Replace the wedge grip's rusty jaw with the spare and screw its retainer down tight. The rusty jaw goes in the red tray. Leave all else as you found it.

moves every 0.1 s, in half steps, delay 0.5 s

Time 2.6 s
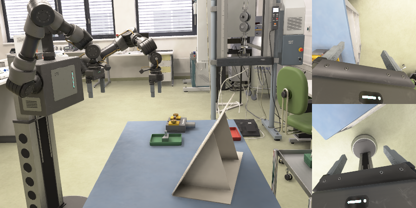C515 R424592641500600500467500406110e379490603 L498612714500600500533500594110e462528763

hold
R500496500 L500496500
R500488500e500488500 L500488500e500488500
R500476500e500476500 L500476500e500476500
R498464501e500464500 L498464501e500464500
R498456501e498458501 L498456501e500458500
R500446500e494452500 L500444500e498452499
R500450500e496456499 L500450500e498454499
R500456500e499458498 L499456498e500458500
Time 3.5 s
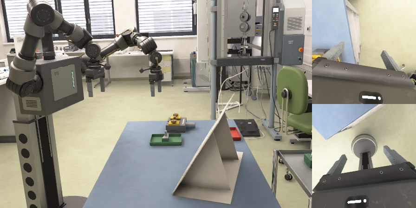C515 R424590641500600500467500406110e379489603 L498610714500600500533500594110e462527763

R500460500e502458499 L500460500e500458500
R500458500e500456500 L500456500e500456500
R500456500e500456500 L500456500e500456500
R498454499e500456500 L498456501e500456500
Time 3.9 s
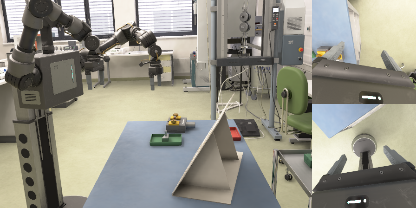C515 R424579641500600500467500406110e378479603 L498599714500600500533500594110e461516763

R498456499e500456500 L498456501e500456500
R500456500e500456500 L500456500e500456500
R500458500e500458500 L500456500e500458500
R500462500e502460499 L500460500e500460500
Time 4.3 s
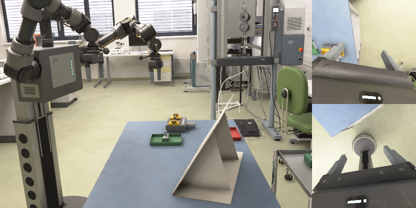C515 R424570641500600500467500406110e378470603 L498590714500600500533500594110e461507763

R500460500e502460499 L500460500e500460500
R500458500e500458500 L500460500e500458500
R500456500e500456500 L500458500e500458500
R500460500e502458501 L500458500e500458500
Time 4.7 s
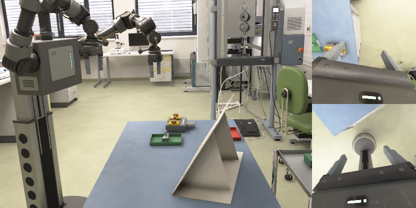C515 R424562641500600500467500406110e378463603 L498582714500600500533500594110e461500763

R500462500e504458501 L500460500e502460499
R500470500e508460500 L500470500e504464501
R500480500e506474500 L500482500e502476501
hold
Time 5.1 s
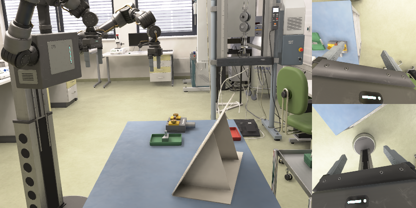C515 R424554641500600500467500406110e378454603 L498573714500600500533500594110e461491763

hold
hold
hold
hold
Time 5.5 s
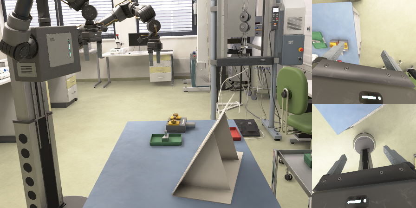C515 R424546641500600500467500406110e379444603 L498566714500600500533500594110e462481763

B500500499
B500500492
B500500479
R499500496 L499498496 B500500465
L498498492 B500500455
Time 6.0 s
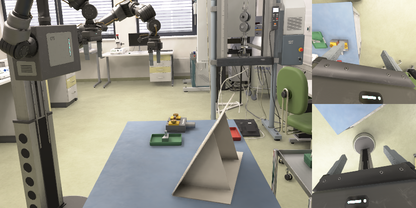C515 R424546641500600500467500406110e379444603 L498566714500600500533500594110e462482763

B500500445
R497500497 B500500437
L499498498 B500500431
B500500427
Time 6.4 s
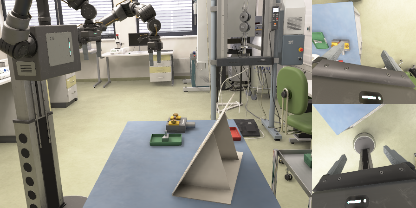C515 R422546639500600499464499407110e377444602 L499566710500600500536500593110e464482759

B500500425
B500500425
B500500428
L498500501 B500500433
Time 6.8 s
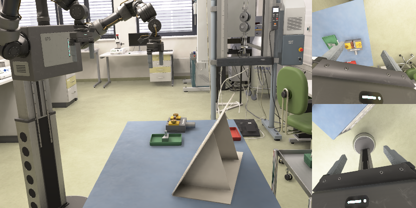C515 R411546624500600500447500415110e356444597 L499566679500600500553500585110e476481731

B500500441
B500500450
B500500460
L503500503 B500500473
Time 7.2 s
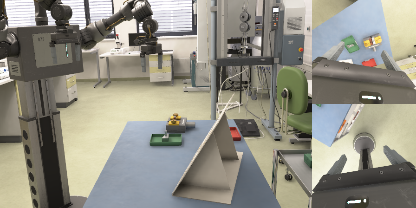C515 R394546610500600500429500429110e334444596 L492566644500600500571500571110e481481699

L503500503 B500500486
R503500503 L504500505 B503500494
B513500495
B527500491
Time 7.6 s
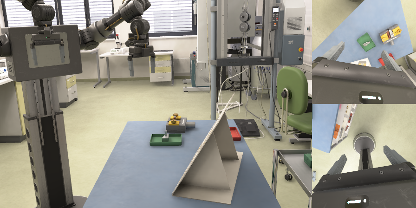C515 R380546603500600500419500441110e322444597 L483566621500600500581500559110e481481681

R505502490 B540500486
B550499482
B556499479
R498502494 L498500494 B559499478
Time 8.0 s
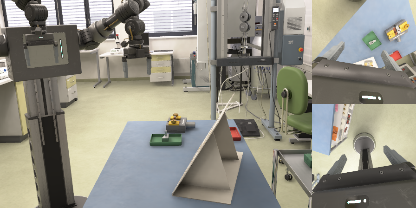C515 R375546601500600500416500446110e318444597 L479565613500600500584500554110e481482671

B558499479
B552499481
B545499483
R499498504 L499498504 B534499487
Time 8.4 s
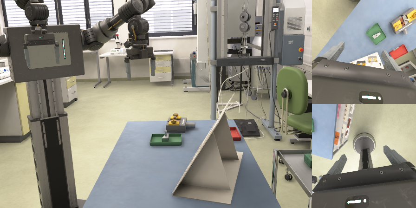C515 R381546583500600500413500450110e324444581 L485566590500600500587500550110e491482647

B521500493
hold
hold
hold
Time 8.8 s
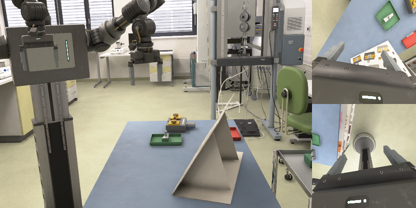C515 R387546559500600500410500456110e329444562 L491566560500600500590500545110e500481618

hold
L501502496
hold
hold
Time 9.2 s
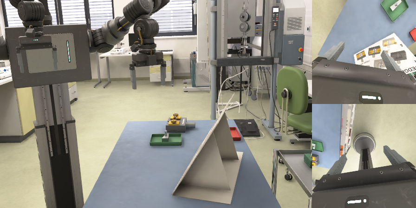C515 R389547551500600500410500457110e330444557 L493566550500600501590500543110e502482611

hold
hold
hold
L503512516500508500497
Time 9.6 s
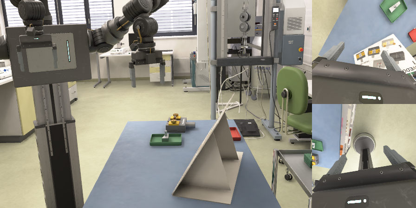C515 R388546553500600500410500457110e330444558 L492565552500600500590500543110e502481611

L508526533500516500490
L515540558500526500500
L520548580500532500493
L522554589500536500500
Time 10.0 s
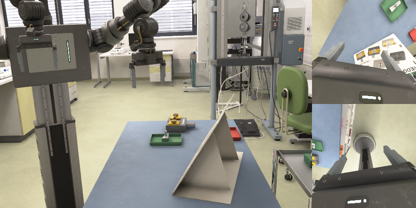C515 R389546553500600500410500457110e330444558 L493566552500600500590500543110e502481611

L520556590500538500493
L520558588500540500500
L521558585501538502493
L524560587502538501500e541554575
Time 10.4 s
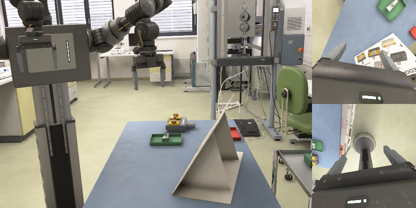C515 R388546552500600500410500457110e330444558 L495572560500600500595500530094e509485620

L524562589502540499493e534554573
L526562586500538500500e529554575
L527564584500538500492e525562578
L530564581500538500500e520564580
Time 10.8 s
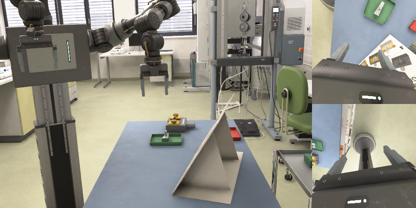C515 R389546553500600500410500457110e330444558 L499582577500600499600500506086e516491631

L533562582500540500493e512562584
L531556585500540500500e507562592
L529548590499538498493e499562601
L525538597499538498500
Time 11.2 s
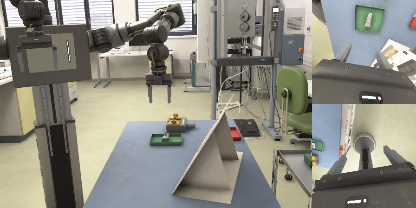C515 R389546553500600500410500457110e330444558 L504597597499600500597500475066e525505651

L520530603500540500493
L516526604500540500500
L513526598502536499497
Re500498500 L509532581502530499500e469526578
